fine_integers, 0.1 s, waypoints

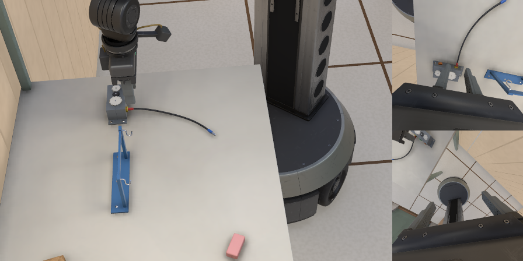R 356 -151 288, 0 0 -100, 0 -100 0, 110. L 584 4 73, 0 0 -100, 78 63 0, 34. Camera 1246 728 1031, -51 -43 -75, -59 81 -6
35623,-15074,28767,-31415,-3,4,11000,58441,445,7278,-13590,-28292,-2,3374

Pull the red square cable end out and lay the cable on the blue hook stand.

35630,-15069,28787,-31414,1,3,11000,58317,462,5470,-13417,-28390,-42,2574
